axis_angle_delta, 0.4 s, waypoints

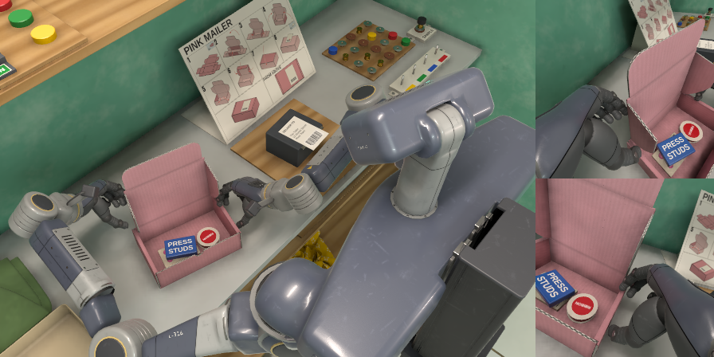R 442 5 72, 25 32 -91, 96 -19 20, 54, tips 15 13 124, 25 83 125, 6 80 125, -10 40 66, -21 39 59. L 576 205 155, -34 -40 -85, -76 65 0, 51, tips 15 -14 124, 21 -80 125, 4 -80 125, -12 -81 121, -27 -83 109. Base. Camera -131 490 1117, 43 -46 -78, -74 -68 -1

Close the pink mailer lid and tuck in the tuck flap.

right position: -0.1 -0.1 -1.4; rotation: -0.29 0.96 -0.01 1.5; gripper: 5.2; thumb: 0.0 0.0 0.0; index: -0.3 -0.5 0.0; middle: 0.0 0.0 0.0; ring: 0.0 0.0 0.0; little: 0.0 0.0 0.0
left position: -4.1 -0.5 -0.6; rotation: -0.54 -0.63 0.57 7.5; gripper: 5.1; thumb: 0.0 0.0 0.0; index: 0.0 0.0 0.0; middle: 0.0 0.0 0.0; ring: 0.0 0.0 0.0; little: 0.0 0.0 0.0
base: 0.0 0.0 0.0
